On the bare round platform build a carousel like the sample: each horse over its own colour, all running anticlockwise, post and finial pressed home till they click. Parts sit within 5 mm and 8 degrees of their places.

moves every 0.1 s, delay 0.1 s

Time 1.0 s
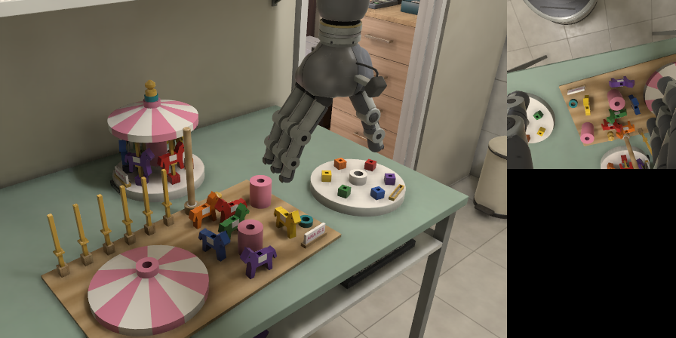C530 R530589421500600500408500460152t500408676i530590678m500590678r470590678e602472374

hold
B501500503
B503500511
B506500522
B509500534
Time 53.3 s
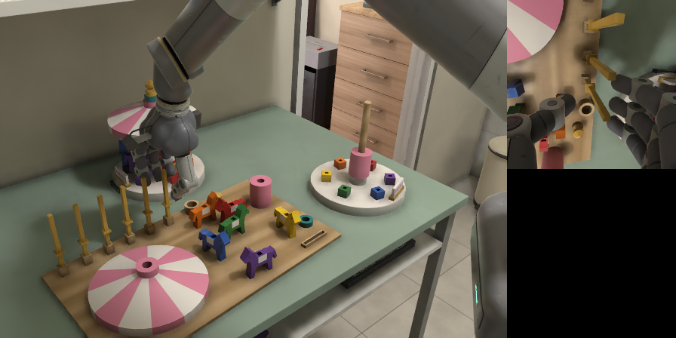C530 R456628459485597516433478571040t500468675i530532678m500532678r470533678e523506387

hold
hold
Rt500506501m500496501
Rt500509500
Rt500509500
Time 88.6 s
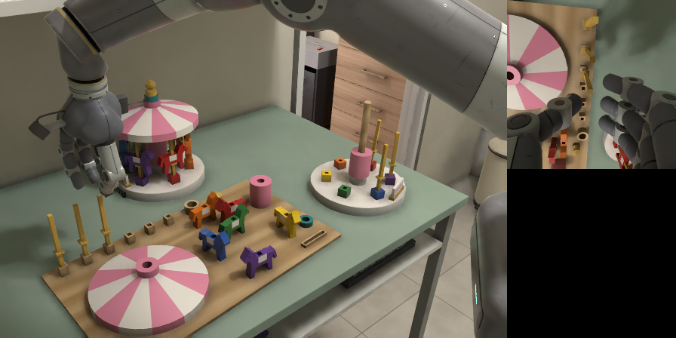C530 R429613437491599511432486572022t500476676i530522678m500522678r470522678e515515378

hold
hold
hold
hold
R500505501
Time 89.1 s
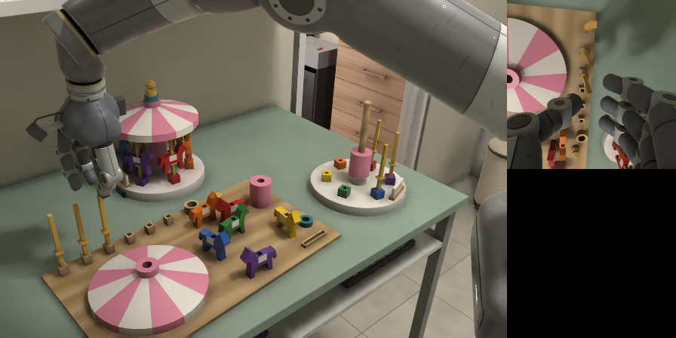C530 R429613437491599511432486572022t500476676i530522678m500522678r470522678e514516378

R500510501
R500517500
R500522500
R500522500
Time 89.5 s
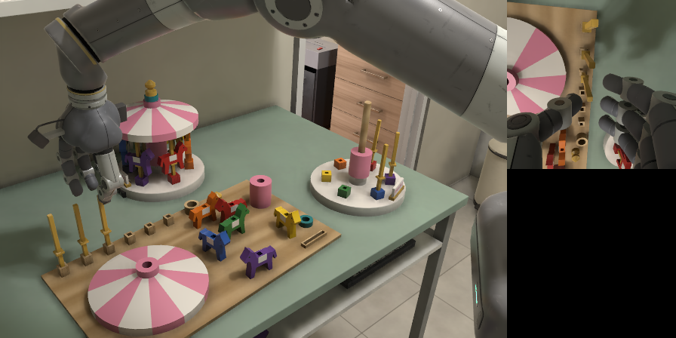C530 R429618437491599511432486572022t500476676i530522678m500522678r470522678e513517379

R500518500499500501500
R501512500
R501508501
R500504500
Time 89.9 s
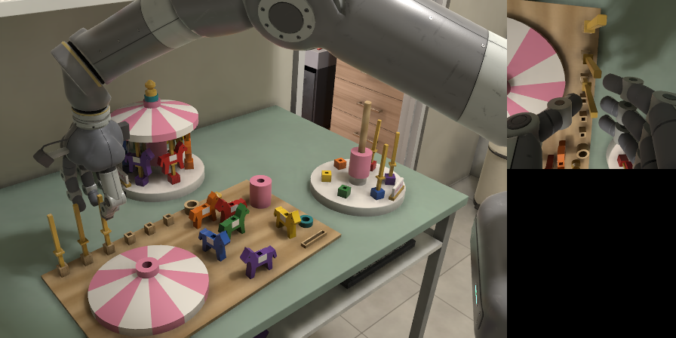C530 R429626437490599510432486572022t500476676i530522678m500522678r470522678e512520380

hold
hold
hold
Rt500507500m500493498
hold
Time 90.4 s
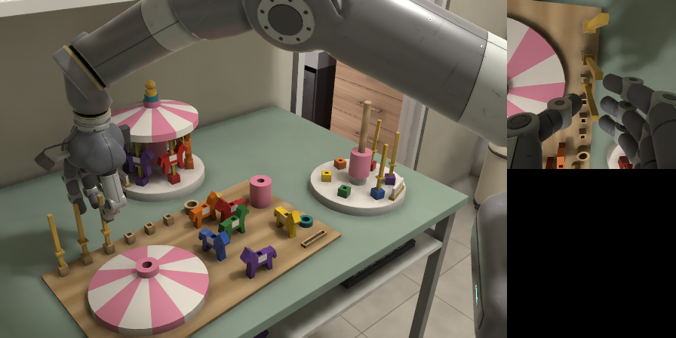C530 R429627437490599510432486572022t500476676i530522678m500522678r470522678e512521380

Rt500507500m500493498
Rt500505500m500494499
Rm500494499
Rm500494499
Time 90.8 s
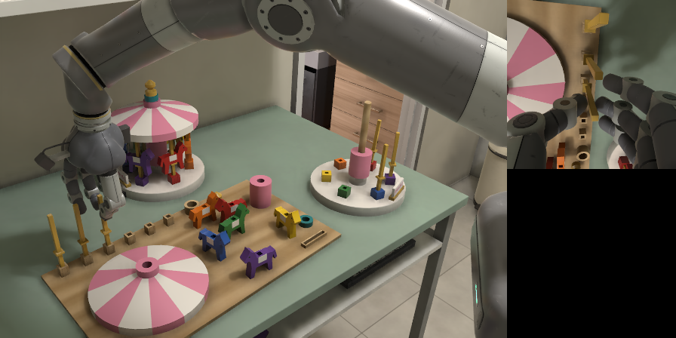C530 R429627437490599510432486572007t500483676i530522678m500514676r470522678e512521380

Rt500503500m500493498
Rt500505499
Rt500507498
Rt500508497
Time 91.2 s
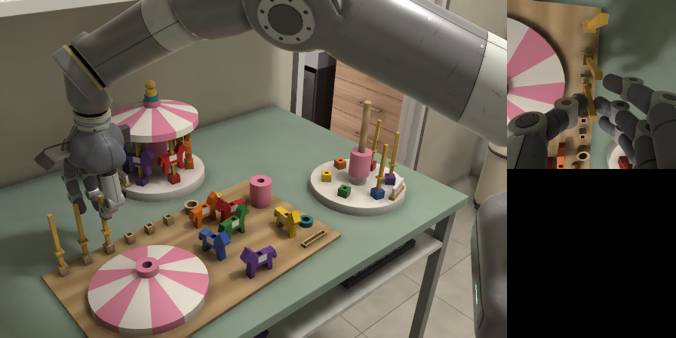C530 R429627437490599510432486572004t500484677i530522678m500511676r470522678e512521380

Rt500508496
hold
hold
hold
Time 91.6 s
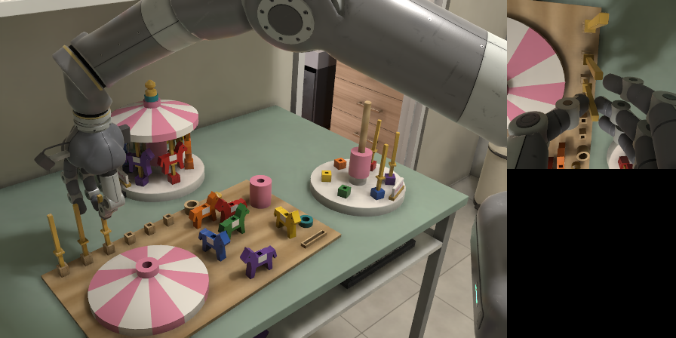C530 R429627437490599510432486572003t500486676i530522678m500513677r470522678e512521380

R500498500
R500493500
R500488500
R501483500
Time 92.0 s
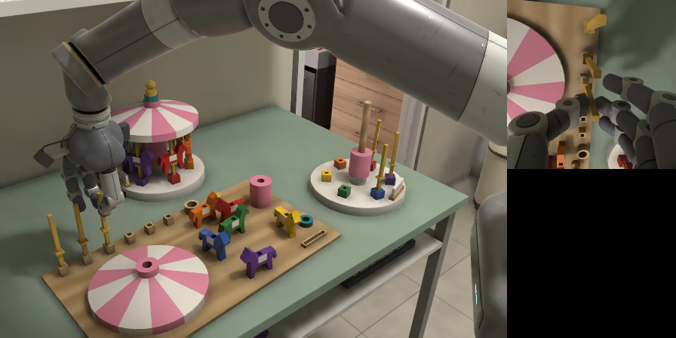C530 R429625437490599510432486572003t500486675i530522678m500513677r470522678e512520380

R503478502500499499500e504492496
R511475508500497499500
R522476513500495500500
R535476522500493500500
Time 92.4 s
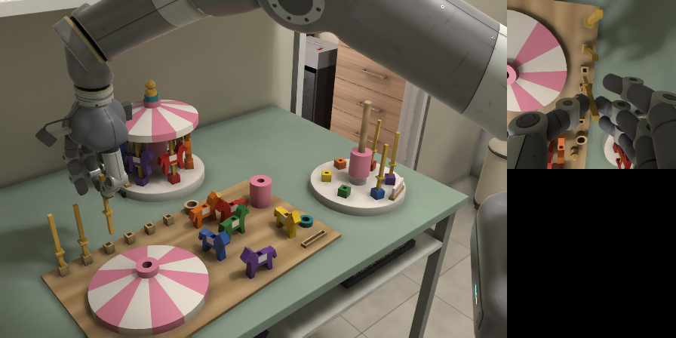C530 R432615439490599510430486570003t500486675i530522678m500513677r470522678e515516379

R544476528500491499500
R549480531499489498500
R551484533499487498500
R552488533499485499500
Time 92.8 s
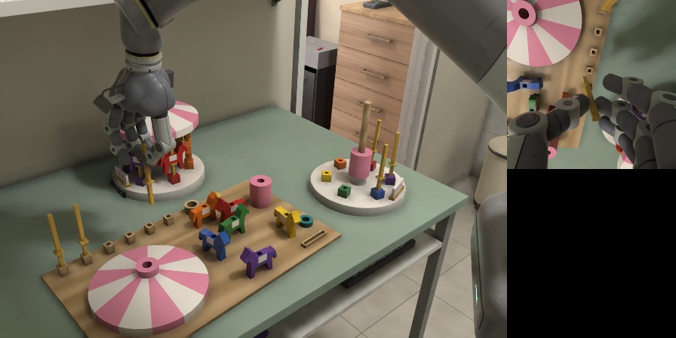C530 R452606452490599508420487558003t500486675i530522678m500513677r470522678e525502384

R553491533499484499500
R553494534500483499500
R553496533500482499500
R553498534499482499500
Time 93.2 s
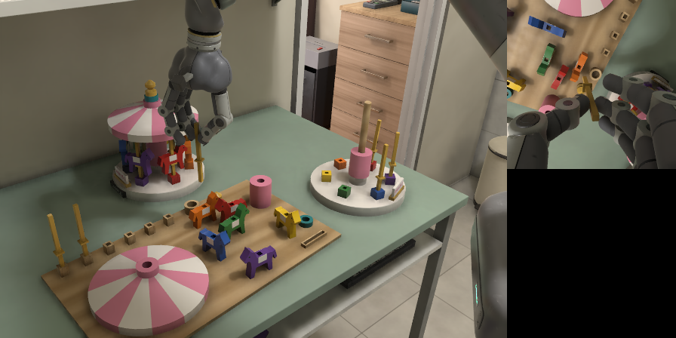C530 R475602467489599505407488536003t500486675i530522678m500513677r470522678e539492394

R553500534499482499500
R553503534500481499500e520497521
R553504533500481500500
R552505533500482500500
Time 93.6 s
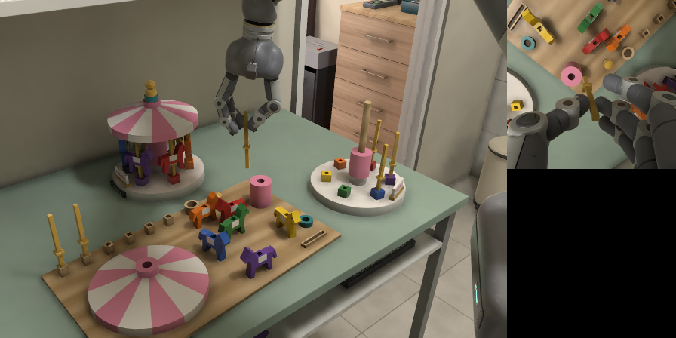C530 R499603482489599501401489508003t500486675i530522678m500513677r470522678e549489404

R553507534500483500500
R552509533499483500500
R552510533500484500500
R552511533500486501500
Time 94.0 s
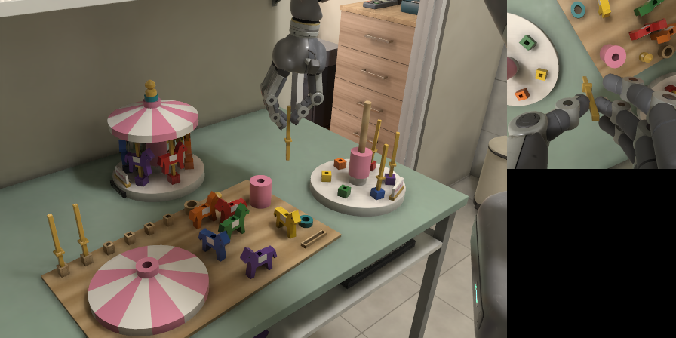C530 R522606497488599497402488481003t500486675i530522678m500513677r470522678e559490415

R552512533500487501500
R548513530500489501500
R542512526501491500500
R534511521501494500500
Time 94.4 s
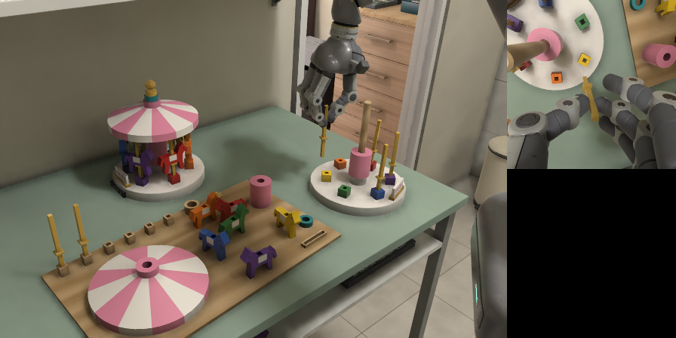C530 R545612511487599494408486464003t500486675i530522678m500513677r470522678e569495428

R526509516500496500500
R517506511500497500500
R510504506
R504501502501500500500
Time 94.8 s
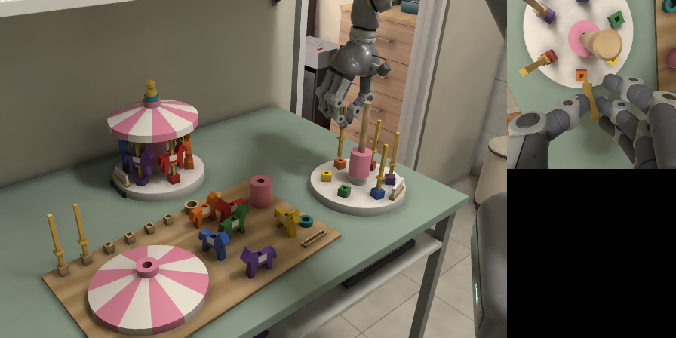C530 R555615517487599494410486458003t500486675i530522678m500513677r470522678e574500435

hold
R500500500
hold
hold
R500502500500501500500
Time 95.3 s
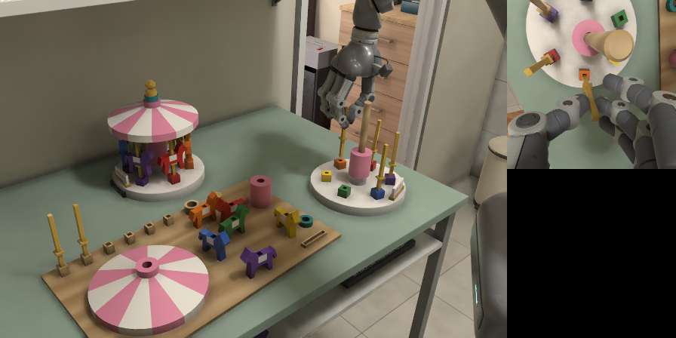C530 R556616518487599494410486458003t500486675i530522678m500513677r470522678e575500435

R500504500499502500500
R500506500
R500508500
R500511499e495505503
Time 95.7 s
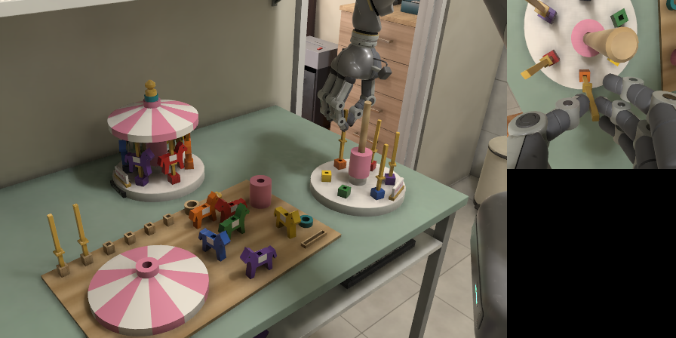C530 R556618518487599494410486460003t500486675i530522678m500513677r470522678e575501436

R500512500
R499511500
R500508500
R501504500
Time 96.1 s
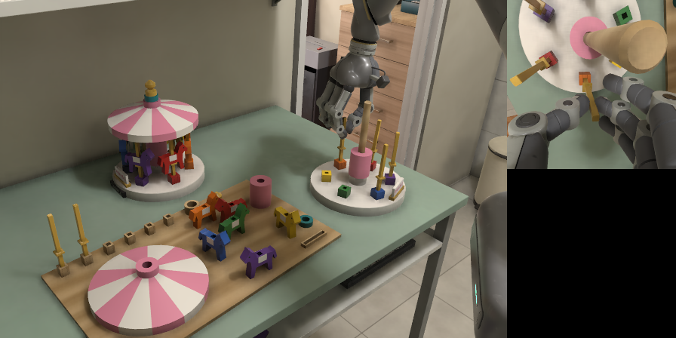C530 R555623518487599494410486460003t500486675i530522678m500513677r470522678e573504437

hold
hold
hold
hold
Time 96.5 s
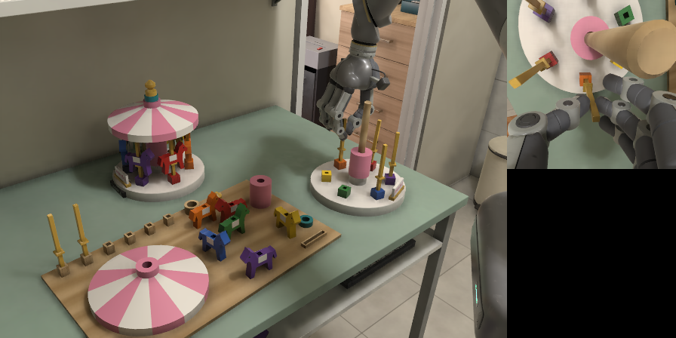C530 R556623518487599494410486460003t500487675i530522678m500513677r470522678e573504438

Rt500499501m500496499
Rt500501500m500499500
Rt500499500i500502500m500501500r500502500
R500500500500499500500t500498499i500503500m500503500r500503500
Rt500496500i500505500m500504500r500505500
R500499500500501500500t500496500i500503500m500504500r500503500
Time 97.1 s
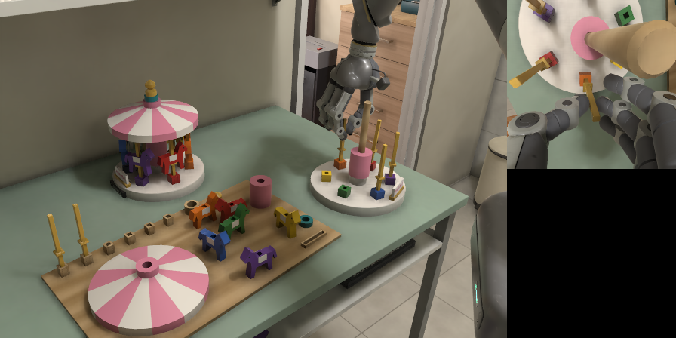C530 R556623518487599494410486459007t500485675i530524678m500515678r470523678e573504438

R500493499t500493500i500499500m500504500r500499500
R500486499t500494500i500496500m500503500r500496500
R500478500m500503500
R500473500
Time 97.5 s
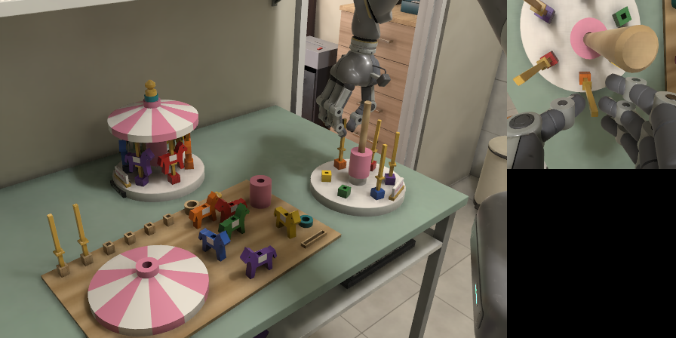C530 R556620518487599494410486460017t500479675i530525678m500520678r470524678e573502437

R498472499
R494474496500501500500
R481475488500504500500
R468477479499506499500
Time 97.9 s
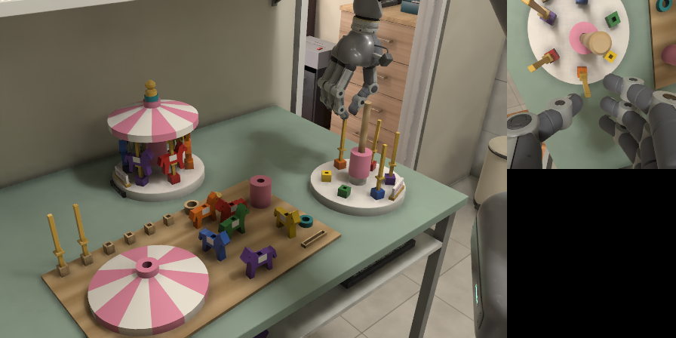C530 R555608517487599494409486460021t500477676i530522678m500521678r470522678e574497432

R457479472499508499500
R450482468500510499500
R447486465500511499500
R445489464500513499500
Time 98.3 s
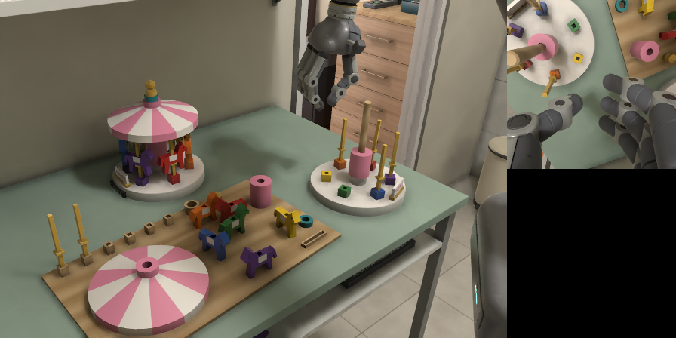C530 R537599506488599496405487472021t500477676i530522678m500521678r470522678e568490421

R445493464500515499500
R445496464500515499500
R445498465500516500500e477498476
R446500464500517500500e476501477
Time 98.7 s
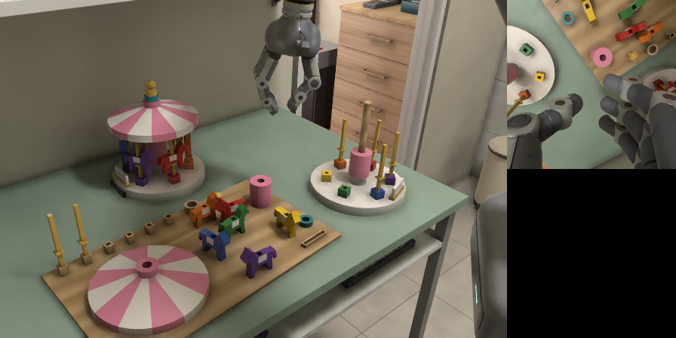C530 R512595489489599499401489493021t500477676i530522678m500522678r470522678e559486409

R446503464500518500500e476503478
R446504465500518500500
R445506464500518500500
R445507465501517501500
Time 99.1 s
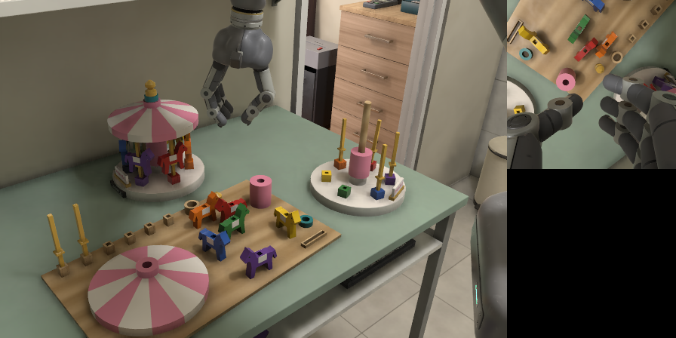C530 R488596473489599502403489521021t500477676i530522678m500522678r470522678e548487399

R445509464501517501500
R446510464500517501500
R447512465500516501500
R447513466501515501500
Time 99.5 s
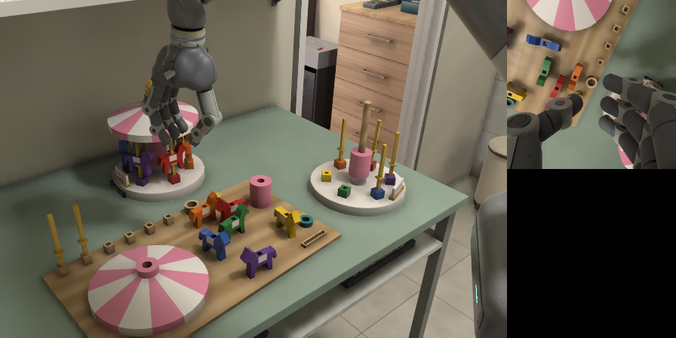C530 R464600457490599505412489546021t500477676i530522678m500522678r470522678e536493390

R446514465501514501500
R447515465501513502500
R451515468501511502500
R456514472500508501500
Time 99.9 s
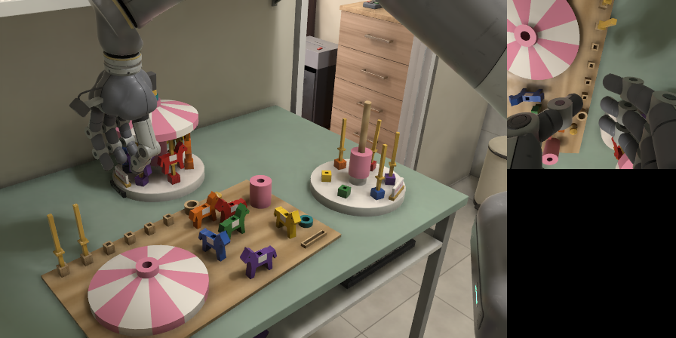C530 R440606442491599509424487564021t500477676i530522678m500522678r470522678e522505382

R463513477500506501500
R472511482500504501500
R482507488500502502500
R489504493500501501500
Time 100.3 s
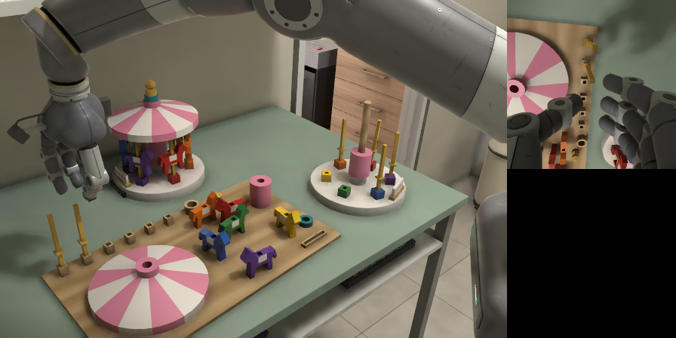C530 R423612431492599510431487571021t500477676i530522678m500522678r470522678e513518378

R495502497
R499501500500500501500
hold
R501499500
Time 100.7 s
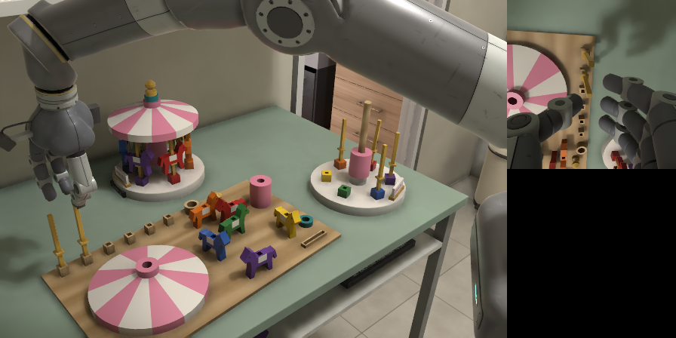C530 R420614429491599510432486572021t500477676i530522678m500522678r470522678e512521378

R500501500
R500505500
R501510501
R501517501e495508498
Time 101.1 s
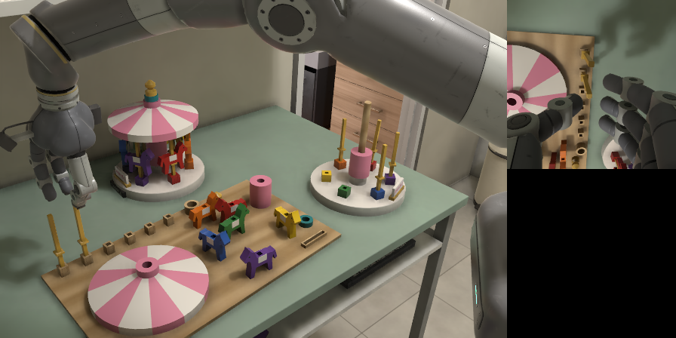C530 R420614429490599510432486572021t500477676i530522678m500522678r470522678e512521378

R500522501
R499521500
R500517500
R501512500
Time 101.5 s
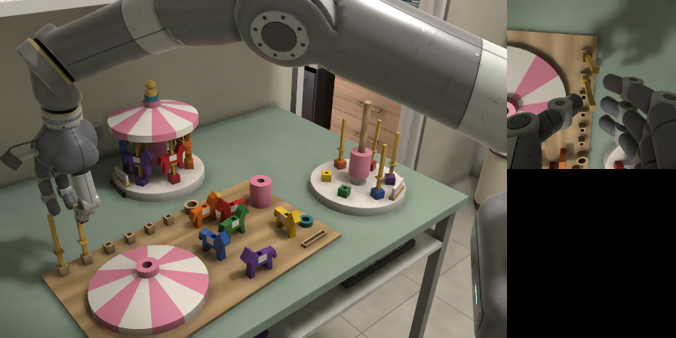C530 R420623429490599510432486572021t500477676i530522678m500522678r470522678e510525377

R501508500
R500504500
hold
hold
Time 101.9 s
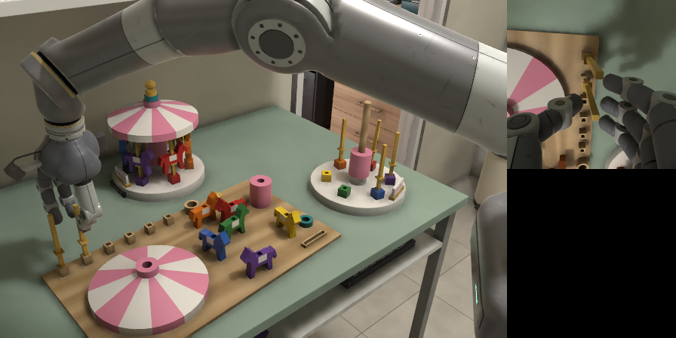C530 R420627429490599510432486572021t500477676i530522678m500522678r470522678e509526377

Rt500506501m500496501
Rm500494499
Rt500507501m500493499
Rt500505500m500492498
Rm500493498
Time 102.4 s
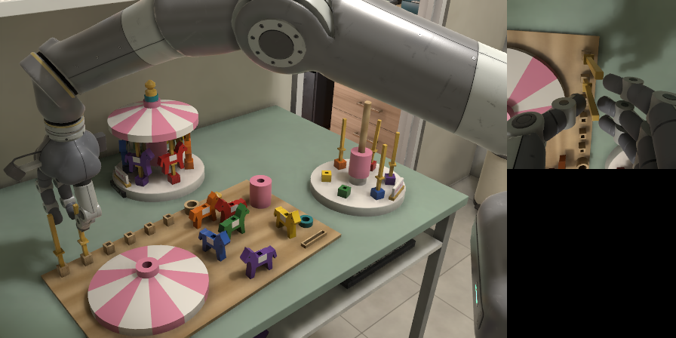C530 R420627429490599510432486572011t500482677i530522678m500517677r470522678e509526377

Rm500493498
Rt500503499m500492497
Rt500504498
Rt500506497
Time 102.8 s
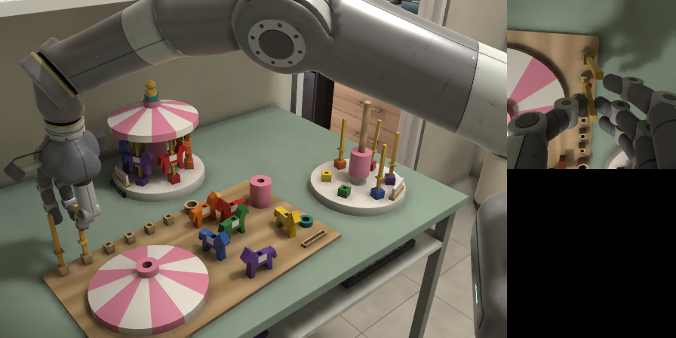C530 R420627429490599510432486572004t500484677i530522678m500512676r470522678e509526377

Rt500507497
Rt500508497
Rt500508497
hold
hold
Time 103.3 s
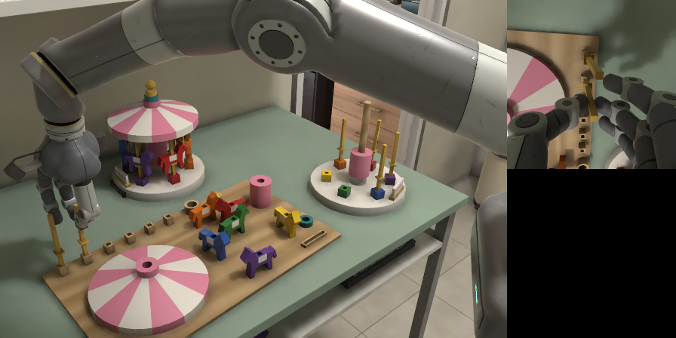C530 R420627429490599510432486572003t500485676i530522678m500512676r470522678e509526377

R500498500
R500493500
R500487500
R501481501
R504477502
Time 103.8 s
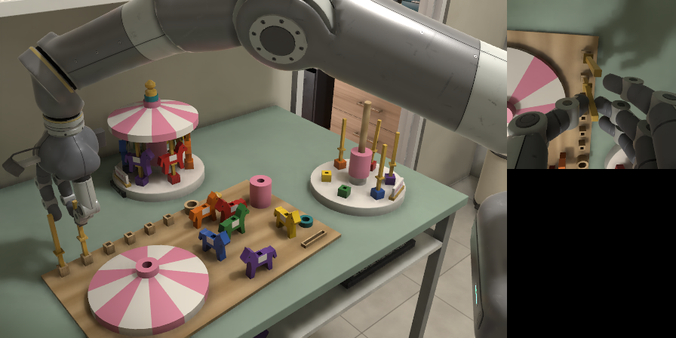C530 R420624429490599510432486572003t500485676i530522678m500512676r470522678e510525377

R515475506
R528474511500499499500
R542473518
R552476522500498500500
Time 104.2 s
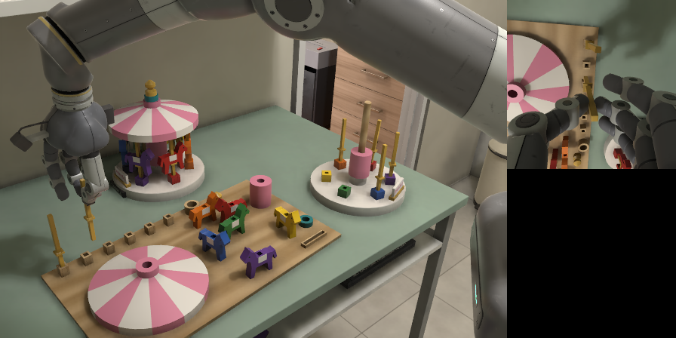C530 R427613432490599510432486572003t500485676i530522678m500512676r470522678e515515377

R557481524500497500500
R559485524500497499500
R559489524500497499500
R560492525499498499500
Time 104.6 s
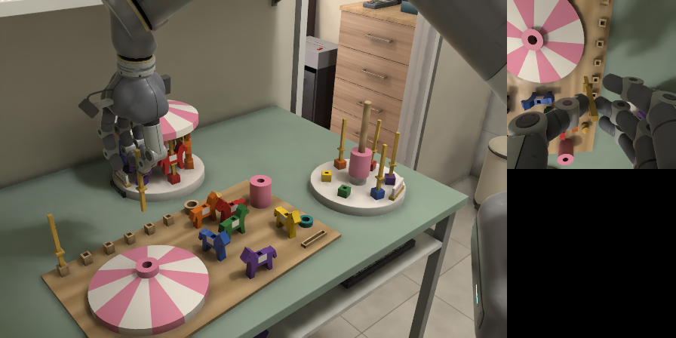C530 R451604442489599510429485569003t500485676i530522678m500512676r470522678e529496378

R560495525499497499500
R560498525500497499500e527482508
R560500525500497499500e525485508
R559502525500497499500
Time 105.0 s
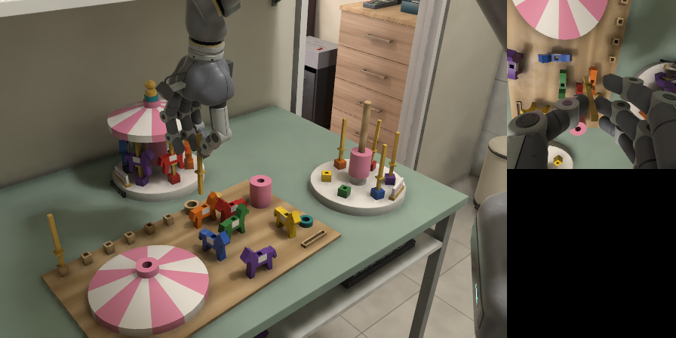C530 R478602453489599509426485566003t500485676i530522678m500512676r470522678e543485383

R560504526500497499500
R560507525500497499500
R559508524500497499500
R559509524500497499500
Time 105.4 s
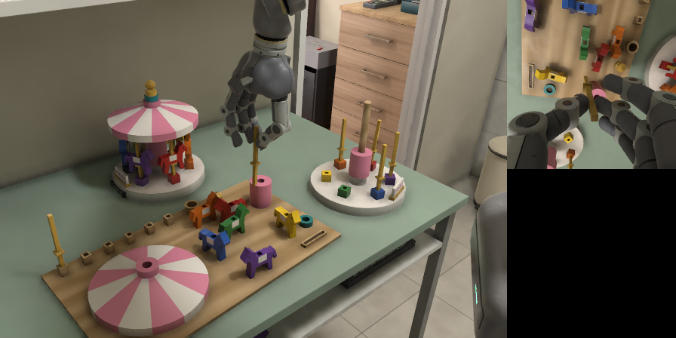C530 R505604464489599509423486562003t500485676i530522678m500512676r470522678e555480388

R559511525500497500500
R559513524500498500500
R555513523500498499500
R549513520
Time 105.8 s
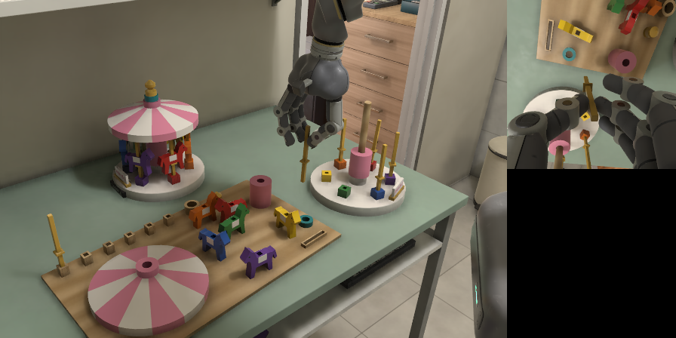C530 R531609475488599508420486558003t500485676i530522678m500512676r470522678e563479396

R540512517500499500500
R531510513
R521507508
R512505504
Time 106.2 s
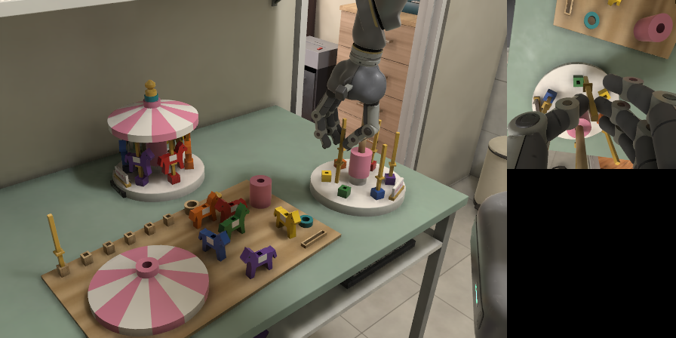C530 R550614483488599507419486557003t500485676i530522678m500512676r470522678e568480405

R505502502
hold
R500500500501500499500
hold
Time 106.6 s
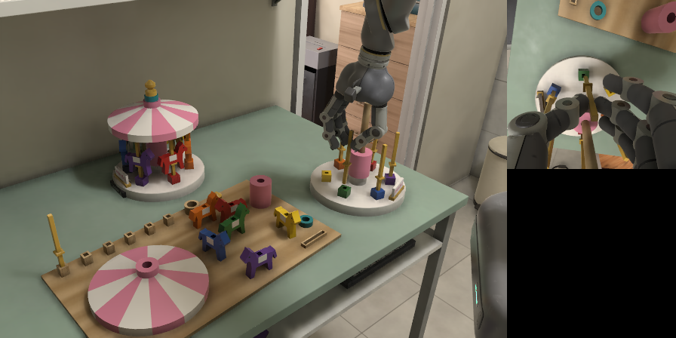C530 R553615485488599508419486557003t500485676i530522678m500512676r470522678e568481406

hold
R500502500499499499500
R500504500
R499506500499499499500
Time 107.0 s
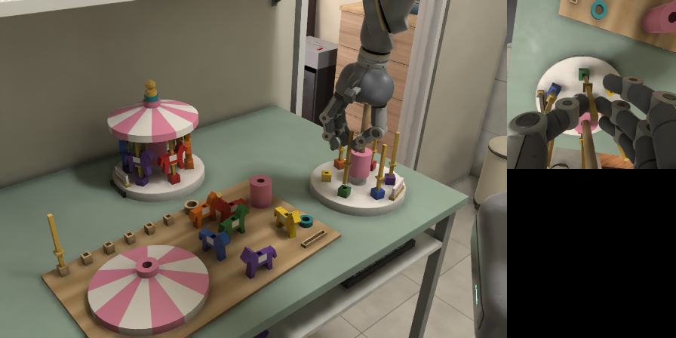C530 R553616484489599508418487556003t500485676i530522678m500512676r470522678e568481406

R500508500
R500510500
R500512500
R500511500
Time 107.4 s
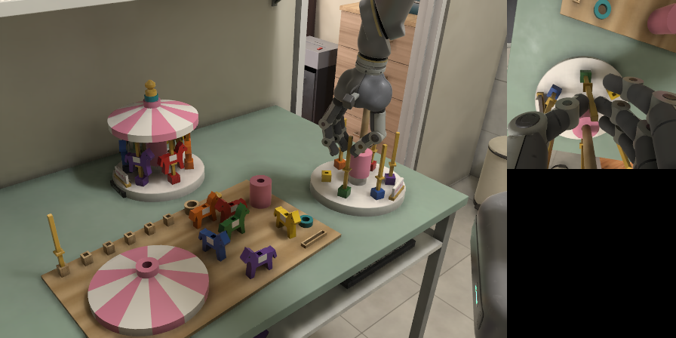C530 R553619484490599507418488555003t500485676i530522678m500512676r470522678e566483409

R500508500
hold
hold
R500500499
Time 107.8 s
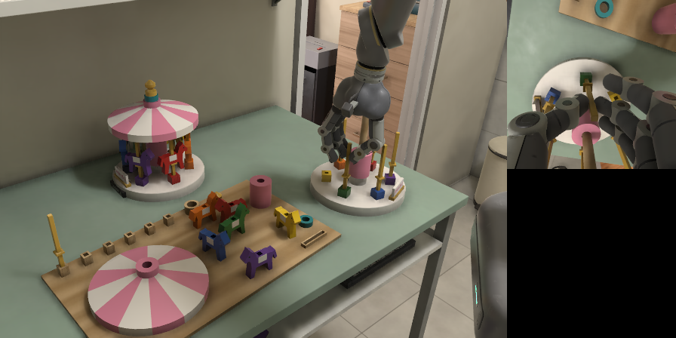C530 R553623485490599507418488555003t500485676i530522678m500512676r470522678e566484411

hold
hold
Rt500499500m500495498
Rt500499500m500498499
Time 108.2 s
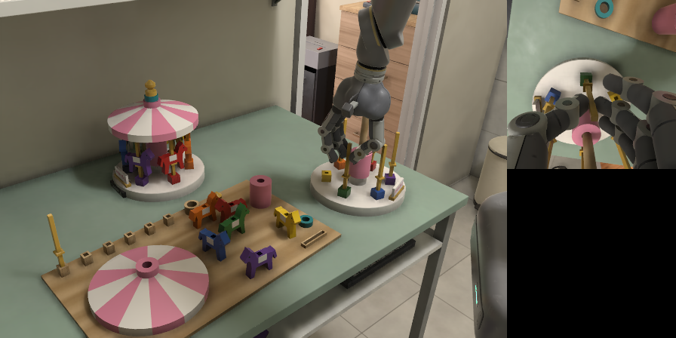C530 R553623484490599507418488555003t500485676i530522678m500512676r470522678e566484411

R500500500500499500500i500501500m500501500r500501500
Rt500499500i500503500m500503500r500503500
Rt500498500i500504500m500504500r500504500
R500499500t500496500i500505500m500504500r500505500
